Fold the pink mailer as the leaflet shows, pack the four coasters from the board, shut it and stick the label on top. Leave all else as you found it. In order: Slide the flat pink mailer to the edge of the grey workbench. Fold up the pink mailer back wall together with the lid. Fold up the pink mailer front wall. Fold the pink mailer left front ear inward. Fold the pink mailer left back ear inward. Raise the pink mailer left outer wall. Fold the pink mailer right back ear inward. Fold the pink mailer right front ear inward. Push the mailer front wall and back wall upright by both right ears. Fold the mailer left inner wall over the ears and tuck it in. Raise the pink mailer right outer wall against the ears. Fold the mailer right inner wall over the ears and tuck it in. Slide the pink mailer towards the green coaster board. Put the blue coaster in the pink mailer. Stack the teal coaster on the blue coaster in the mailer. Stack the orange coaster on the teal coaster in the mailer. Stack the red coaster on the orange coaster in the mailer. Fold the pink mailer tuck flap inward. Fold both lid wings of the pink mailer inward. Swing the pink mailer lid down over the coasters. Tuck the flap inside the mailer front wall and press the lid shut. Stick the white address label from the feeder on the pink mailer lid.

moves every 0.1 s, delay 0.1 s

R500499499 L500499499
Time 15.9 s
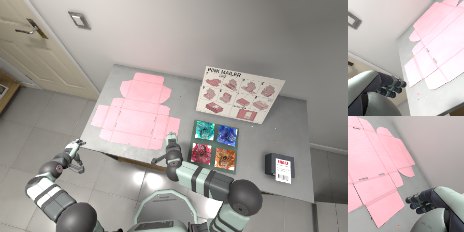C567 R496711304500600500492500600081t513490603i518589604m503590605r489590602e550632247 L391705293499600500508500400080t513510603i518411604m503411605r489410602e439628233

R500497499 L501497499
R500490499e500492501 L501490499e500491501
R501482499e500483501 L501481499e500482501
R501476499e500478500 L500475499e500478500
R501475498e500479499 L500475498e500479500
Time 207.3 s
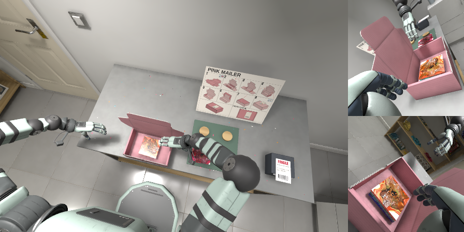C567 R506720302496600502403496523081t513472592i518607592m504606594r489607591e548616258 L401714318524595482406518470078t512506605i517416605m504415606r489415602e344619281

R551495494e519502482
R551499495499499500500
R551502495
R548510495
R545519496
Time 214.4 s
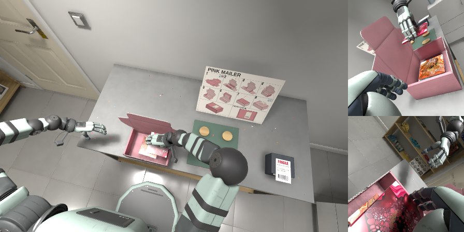C567 R479715305496600501403496524081t513479598i518596600m504596602r489596599e535611265 L401714318524595482406518470078t512506605i517416605m504415606r489415602e344619281

R468539508
R472542507501501500500
R483544503
R493542500
R499533499
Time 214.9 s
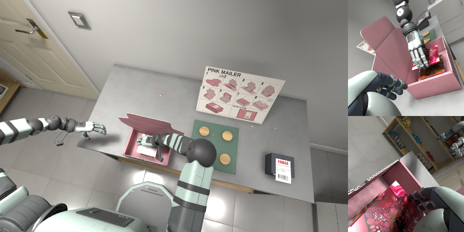C567 R465738309496600501403496525081t513479598i518596600m504596602r489596599e522632277 L401714318524595482406518470078t512506605i517416605m504415606r489415602e344619281

R501522499
R501511499t498504501i499487505r500492503
hold
hold
hold
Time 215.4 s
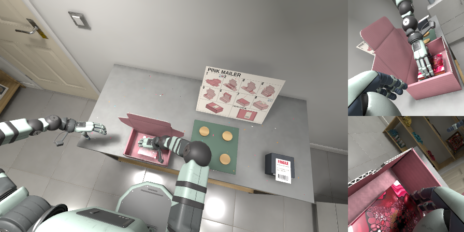C567 R465746309495600501403495525081t514479598i518597600m504596602r489595600e520642278 L401714317524595482406518470078t512506605i517416605m504415606r489415602e344619281

Rt499503501i500490504m500496501r501494502
Rt499501500i500497501m500499500r500498501
Rt499500500i500500499m500501500r500501500
R501501498t499499500
Rt499499499i499500500m500500499r500500499
Rt499499499i500501500m500500499r500500499
Rt503497497i500502499m500503498r500502498
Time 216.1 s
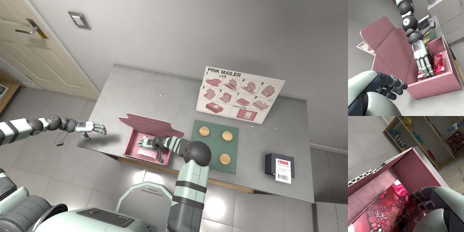C567 R465747309496600501403496525081t514478597i517599599m504598601r489598598e520642278 L401714318524595482406518470078t512506605i517416605m504415606r489415602e344619281

Rt499494494i500507494m500508494r500504497
Rt496493492i500508493m500508493r500508494
Rt497496496i500505496m500505496r500507494
Rt499500500r500505496
hold
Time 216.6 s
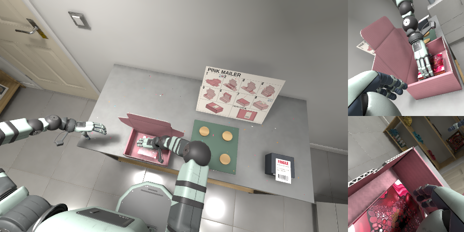C567 R465747309496600501403496525081t512470590i518607592m504606594r489605593e520642278 L401714318524595482406518470078t512506605i517416605m504415606r489415602e344619281

R501497499t501502502i500499500m499500500
R501486499
R502473499
R505461498499503501500
R511455495498507503500e521464489
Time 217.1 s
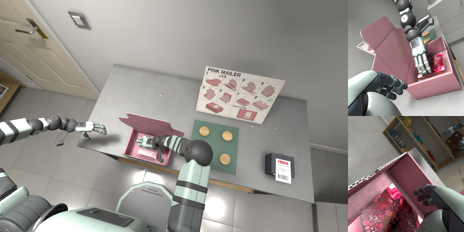C567 R465741309496600501403496525081t513472592i518606593m503606594r489607591e521636278 L401714318524595482406518470078t512506605i517416605m504415606r489415602e344619281

R518458493497511504500e529468484
R523464491496515505500
R524469490496516506500
R525471490496516506500
R525472490496516506500
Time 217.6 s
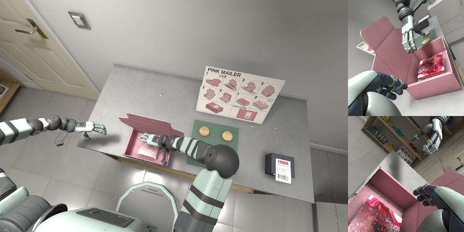C567 R474720305488599498412490546081t513472592i518606593m503606594r489607591e536620268 L401714318524595482406518470078t512506605i517416605m504415606r489415602e344619281

R525472490495516506500
R525473489495516506500
R525475489496516506500
R525476489496516506500
R525477489496517506500
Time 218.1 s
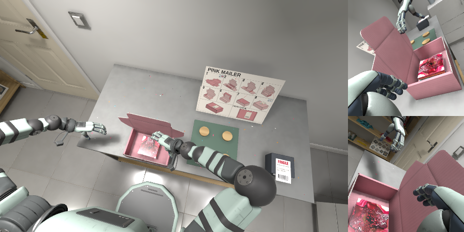C567 R489704299474596496434485574081t513472592i518606593m503606594r489607591e553609248 L401714318524595482406518470078t512506605i517416605m504415606r489415602e344619281

R524478490496517506500
R523478490496516506500
R521478491495516506500e515495464
R520478493495516506500
R519478493496516506500
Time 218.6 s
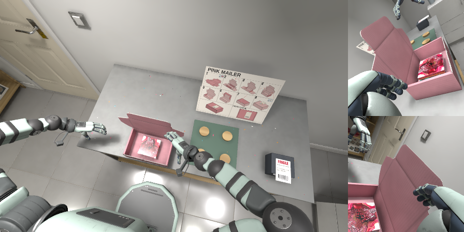C567 R500693295463593498459486590081t513472592i518606593m503606594r489607591e561606232 L401714318524595482406518470078t512506605i517416605m504415606r489415602e344619281

R517479494496515505500
R510487496497509503500
R504496498
R501500499500500500500
hold
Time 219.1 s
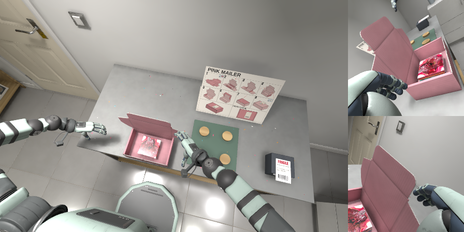C567 R506685293455590501479488597081t513472592i518606593m503606594r489607591e564604219 L401714317524595482406518470078t512506605i517416605m504415606r489415602e344619281

B499501500
B492506500
R499499498 B480513499
B471519499
B472520499
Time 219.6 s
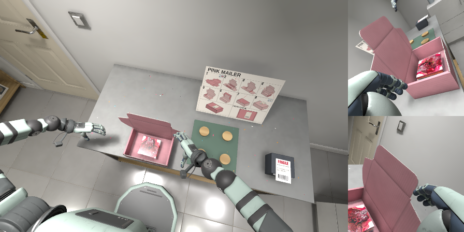C567 R503686289455589501479489597081t513472592i518606593m503606594r489607591e557604212 L398714314523595481406517470078t512506605i517416605m504415606r489415602e338619275

B481514499
hold
hold
hold
hold
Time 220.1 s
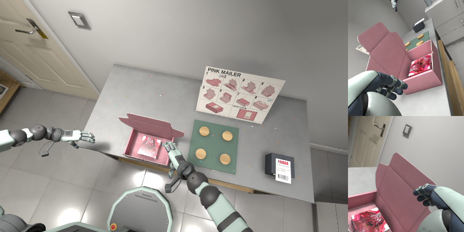C567 R494685282456590502479488597081t513472592i518606593m503606594r489607591e552605209 L389714307524595482406518470078t512506605i517416605m504415606r489415602e333619272

hold
hold
hold
hold
hold
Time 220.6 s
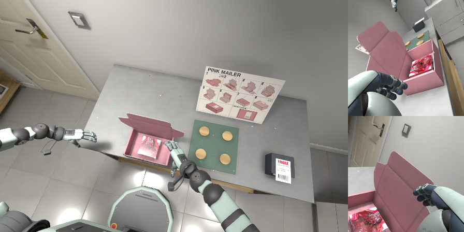C567 R495685282456590502479488597081t513472592i518606593m503606594r489607591e553604209 L390714307524595482406518470078t512506605i517416605m504415606r489415602e333619271

hold
R501501498 L500501498
R499506497e500508500 L499507497e500508500
R499515497e500517501 L499515498e500517500
R500521499e500521502 L500520499e501522501
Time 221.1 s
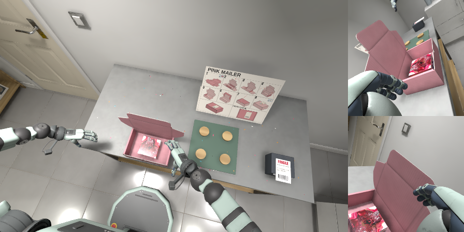C567 R495688283456590501479488597081t513472592i518606593m503606594r489607591e553608209 L390717308524595482406518470078t512506605i517416605m504415606r489415602e333623272

R500521500e499521502 L501520500e501521502
R500517500e499518500 L501517500e501518500
R500508499 L500508499e500511500
hold
hold
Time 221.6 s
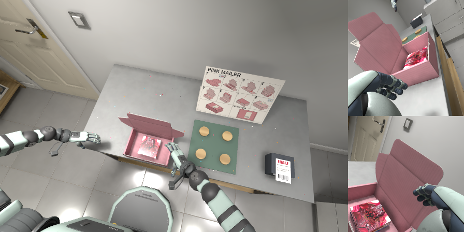C567 R496696283455590501480488597081t513472592i518606593m503606594r489607591e553615209 L390725308524595481406518470078t512506605i517416605m504415606r489415602e333630271

hold
hold
R499483511498507503500i500501500r500499501 L504496506497493498500i500501500r500501500
R498466523497514505500t500503503i500497503m500496503r500496503 L509492511493487495500t500497500i500504500m500503500r500505500
R497459528496517505500t500507505i500494505m500492505r500492506 L509490513492484494500t500493500i500507500m500507500r500508500
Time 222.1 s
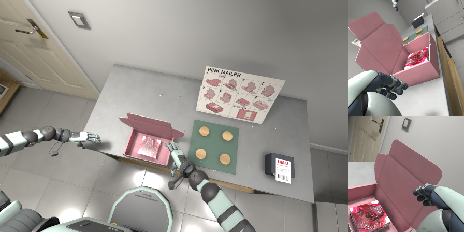C567 R495693285454589502484489598081t513472592i518606593m503606594r489607591e552614209 L391724309526595481408518466077t512506605i517416605m504415606r489415602e333631271

R496460529496517506500t500510507i500490507m500490507r500490507 L509490514492484494500t500490500i500509500m500510500r500510500
R494468535496515506500t500509506i500489507m500489507r500489507 L510489513492484494500t500490500i500510500m500510500r500511500
R494478541497513505500t500507504i500489507m500489506r500489505 L511490513492484494500t500490500i500511500m500511500r500511500
R493490547497511504500i500489505m500489503r500489503 L511490514492485494500t500490500i500510500m500511500r500505500
R492499548498509503500t500504502i500489503m500489501r500489501 L511490514492485495500i500504500m500505500r500505500
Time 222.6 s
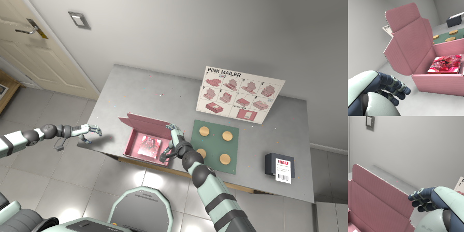C567 R492675304447584510513496599081t513484600i518594602m503592604r489593601e541602217 L397718317543587477424520438051t512493605i517430606m504428606r489430602e330635270

R489508544499507503500t500506503i500489502m500490501r500490501 L511490513492484495500t500498500i500503500m500504500r500504500
R486514535499505502500t500508503i500492501m500490501r500490500 L511490512492484494500t500502500m500501500
R483521521500503501500t500510502i500492500m500489500r500490500 L510489511493484494500t500494499i500506499m500504499
R481526509t500510501i500491500m500489500r500489500 L511489511493484494500t500499500i500501500m500501500
R481528504t500509500i500490500m500489500r500489500 L511490511492485494500t500496500i500501500m500502500
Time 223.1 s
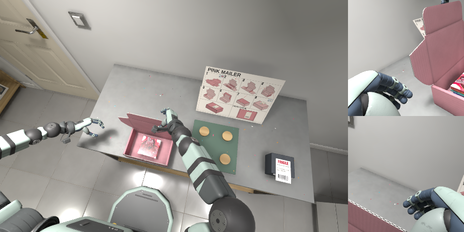C567 R485680326445582513524501597070t513494604i517578605m503575605r489575602e530605238 L403713325558578479448516416037t513487605i517437605m504436605r489436602e329637269

R482527503t500509500i500490500m500489500r500489500 L511490512492485495500t500501500i500498500m499500500
R489517501t500510500i500489500m500495500r500495500 L512490513492484495500
R497505499t500511500i500495500m500495500r500495500 L512490512492484494500m500499500
R501499498t500511500i500495500 L511489511492485494500
Rt500501500i500498500m500499500r500498500 L511489511492485495500
